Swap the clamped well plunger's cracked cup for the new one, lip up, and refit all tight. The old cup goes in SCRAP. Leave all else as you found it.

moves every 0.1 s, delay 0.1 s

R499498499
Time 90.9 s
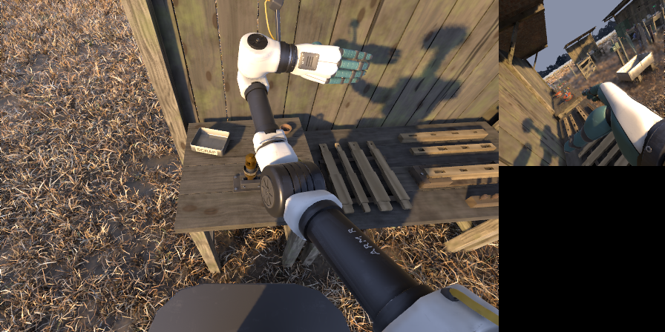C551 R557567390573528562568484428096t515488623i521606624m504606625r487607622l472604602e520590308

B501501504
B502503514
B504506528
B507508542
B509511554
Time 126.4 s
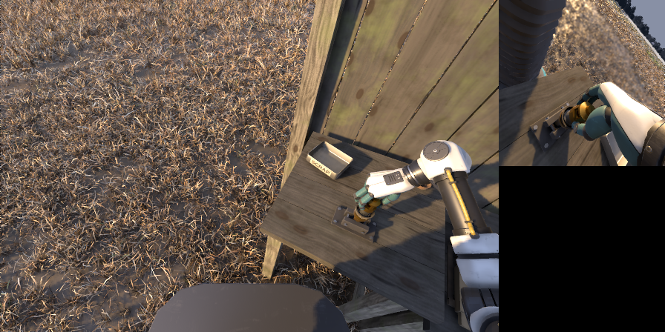C551 R591653336500600501400500495030t515524624i523570625m505569625r490543556l478542551e602611260

hold
hold
R499498498499503500500t501519495i499492498m501494498
R499498498499509500500t501508498i500496499m500497499
R499498498500527500500t500499500i500501500m500501500
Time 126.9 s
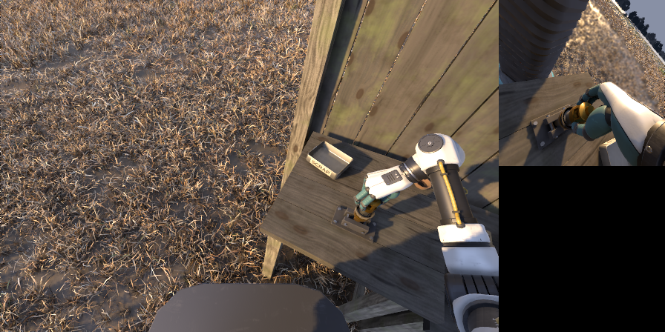C551 R591653336500600500401500487031t515523624i523569625m506568625r490543556l478542551e598612265

R499498498500545499500t501498500i500503500m500502500
R500498498500553499500t501497500i500505500m500505500
R500499498500553500500t502496500i500506500m500507500r500499502l500499501
R500499499500550500500r500498506l501498505
R499499500500547501500t500498500r500499505l501497505
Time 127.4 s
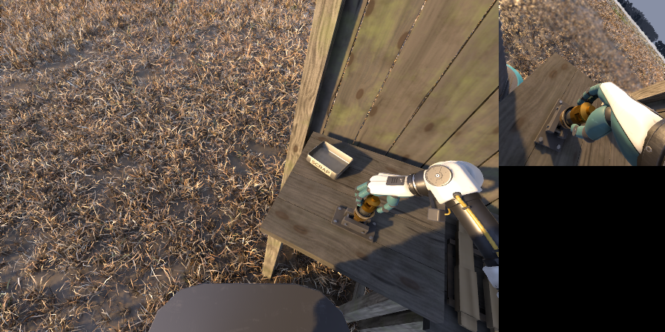C550 R591653336501600500418501557042t515518624i524575625m506575625r490542557l478541552e611605247

R498498501501545500500m501501500r500499503l501499505
R498498502501544500500r500498503
R498498501501545500500r500498503l500500502
R499499501501547500500r500499503l500500502
R499500500500550499500
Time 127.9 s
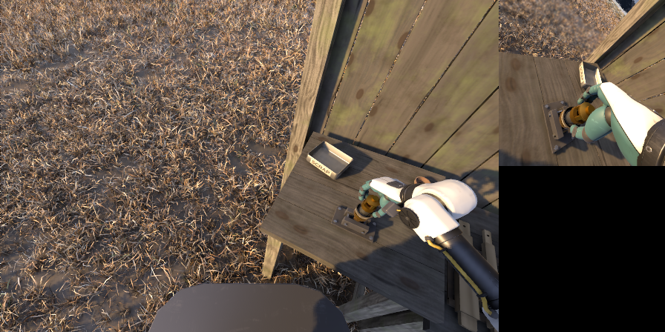C551 R591653336499600500482500598045t515516624i523576625m507577625r490539564l478539558e610606234

R499499501500554499500t500501500
R499499501500557499500r500501501
R499499501500558499500
R498500500499559500500
R498500500499560500500
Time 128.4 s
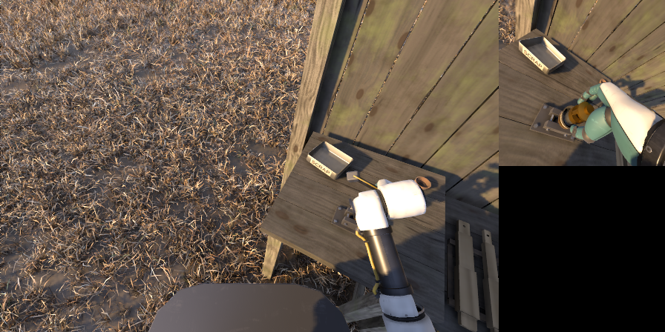C551 R592653336500600501568499573044t515517624i523576625m507577625r490540566l478540559e575632240

R499500500498561500500
R499499500498561500500
R498498500499545499500
R498498500499522499500
hold
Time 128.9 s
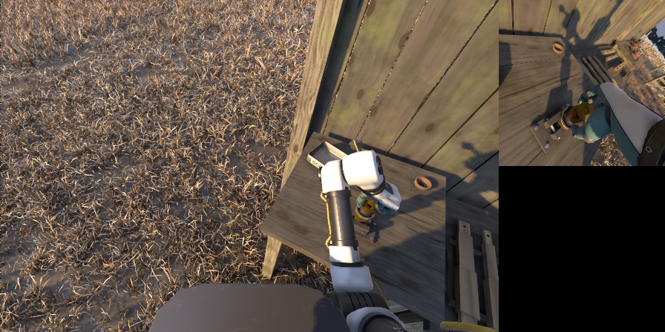C551 R592653335500600501600500492044t515517624i523576625m507577625r490540566l478540559e554634262

hold
hold
Rt500505500i500495500m500496500
R498499500500499500500
R499499500500498500500i500496500m500496500
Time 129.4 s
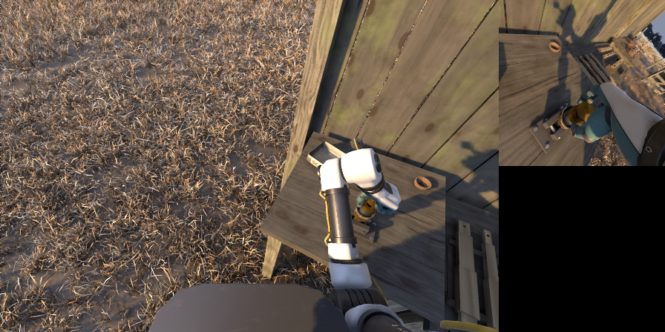C551 R592653335500600500600500491039t515520624i523573625m507574625r490540566l478540559e553633264

R499498500500497500500t500504500i500496500m500496500
Ri500501500m500496500
R499498499500498500500t500499500i500501500m500496500
R499499499500498500500t500504500i500497500m500499500
R499499499500494500500t500512498i500493499m500496499r500500498l501500498
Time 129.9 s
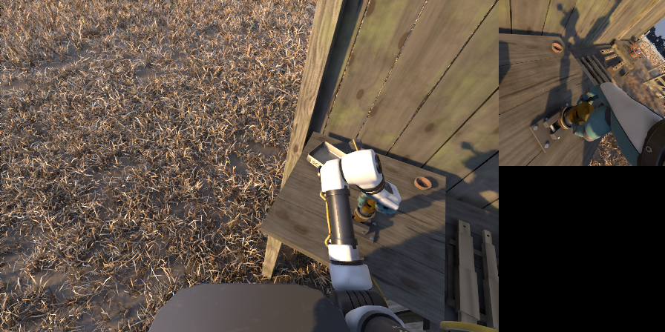C551 R592653335500600500600500495035t515521625i524572625m507570625r490540566l478540559e553633263

R499499500500476500500t500513497r500500497
R499499500500455500500t501514497i499493499m499495498l501500497
R499498499500442500500t501514496i499493498m499494497r500500497
R499498499501439500500t502515496i499492498m500493498r500500497l500500498
R499498500501441500500t501517496i499490498m500493498r500500497l500500498
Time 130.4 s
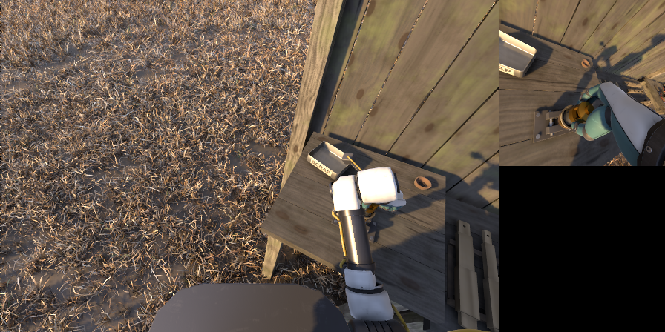C551 R592653336500600500585500553031t516524624i524571625m506570625r491540562l479540556e560635251

R499498500500441500500t501519494i499489497m500491497r500500497l500500498
R498498500500443500500l500501498
R498498500500445500500r499501498l500501498
R497498500500449501500t500519495l500501498
R497498500500452501500
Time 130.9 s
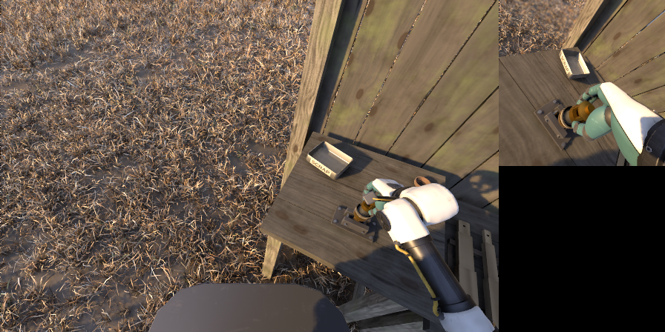C551 R591653336501600500503500600030t515525624i524571625m506570625r490540558l479541553e597619233

R497498500500454501500t502518495r500501499l500501499
R498498499500456501500
R499498499499457501500
R499498499499456500500t504519495r500501499
R498498499499453500500
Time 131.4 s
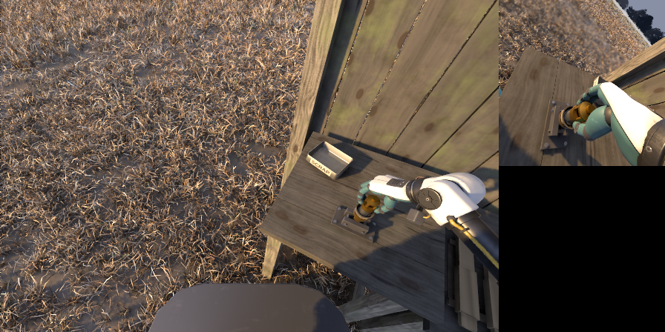C551 R591653335501600500432500574030t514525624i524570625m506570625r490542557l478542551e614600238

R498498499499450501500
R498498499499446501500
R497498498499444500500
R497497498499457500500
R497497498499479500500
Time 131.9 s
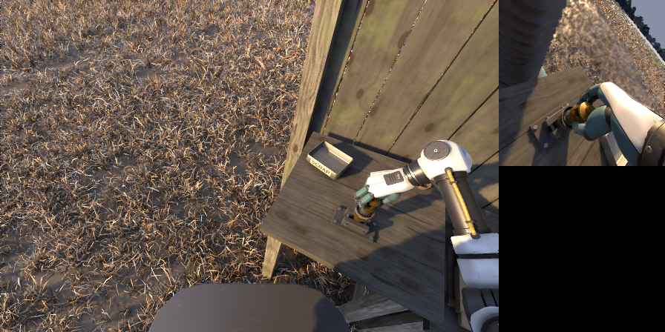C551 R591653336500600501400500495030t514524624i524569625m506569624r490542556l478542551e602611260

hold
Rt502521494i498491498m500494498r500501499
hold
R498498497498501500500t502514497i499494499m500496499
R498498498498503500500t501503500i501498500m500499500r500499500
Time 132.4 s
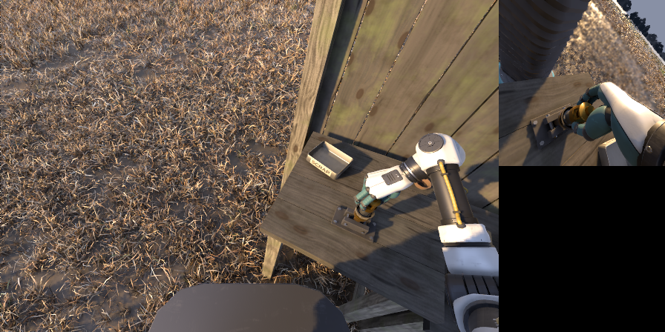C551 R591653336500600501401500485030t515523624i523569625m505568624r490543556l478542551e598612265

R498498498499512500500t500499500i501501500m500501500
R499498497500531500500t500497500i500504500m500504500
R500499497499548500500t501496500i500506500m500506500r500500501l500500501
R501499497499553500500t502497500m501506500r500498503l501498503
R500499499500552500500i500503500r500499506l500499503
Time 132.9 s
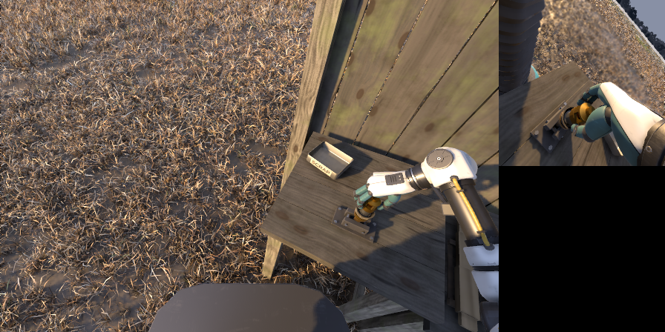C551 R591653335500600500405500530041t515518624i524574625m505573625r490542557l478542552e606609255

R499498500500549500500r500499504l500498505
R498499501500547501500m500501501l500499503
R499499501501545501500r500500502l500500503
R499499501501545500500l501500502
R499498501501546500500r500500502
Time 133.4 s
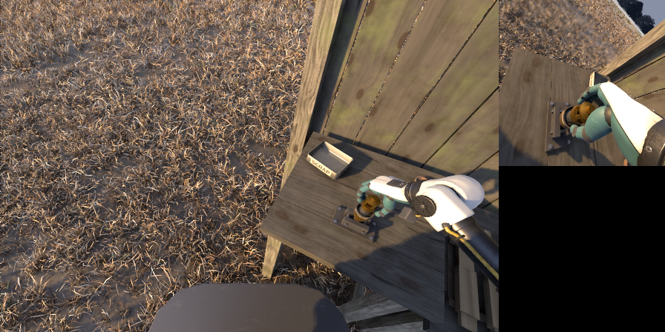C551 R591653335500600500455500589045t515517624i524576625m506576626r490540562l478540557e615600237

R499499501500548500500r500500502l500500501
R499499501500551499500r500500502l500500501
R499499501499553499500r500500502
R499499500499555499500
R500500500499558500500
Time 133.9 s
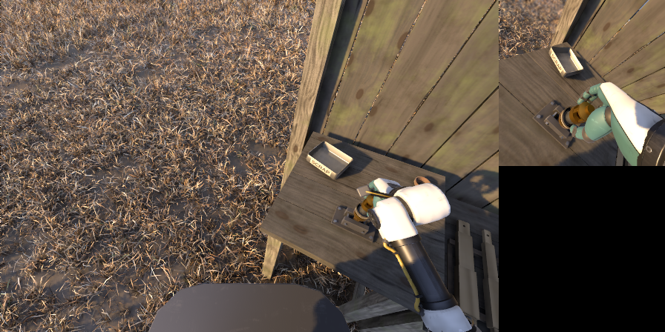C550 R591652336499600501536499593045t515517624i524576625m506576626r490540565l479539559e591624234

R499500500499559500500
R498500500498560500500
R498500500498561500500
R498500501498560499500
R498499501499542499500
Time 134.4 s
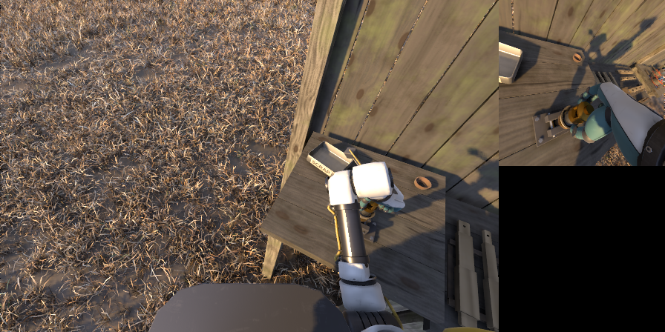C551 R592653335499600501598501518045t515517624i524576625m506576626r490540566l479539559e558635254

R498498500499520499500
R498498498499505500500
hold
hold
hold
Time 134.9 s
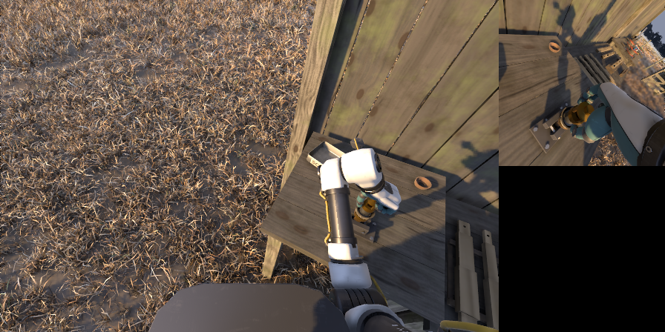C551 R592653335500600501600500491045t515517624i524576625m506576626r490540566l479539559e553633264

R499499501499499500500t500504500i500497501m500496500
Rt500505500i500496501m500494500
R499499500499498500500t500505500i500495500m500494500
Rt500504500i500493500m500494500
R499499499500498500500t499501500i500493500m500494500
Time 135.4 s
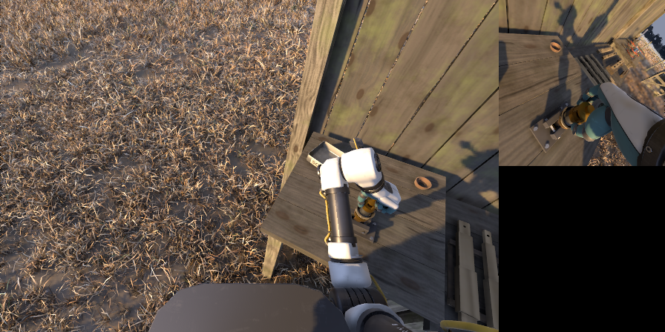C551 R592653336500600499600500493035t516521625i524572626m506571626r490540566l479539559e553633264

R499499500500494500500t500504499i500497499m500497499
R498499500500475500500t500513497i499495498m500495497r500500498l500500498
R498499500500455501500t501521495i499492497m500492496r500500497
R499498499500442501500t501521494i498490497m500490496l501500497
R500498499501439500500t501521495i498489498m500489497r500500497
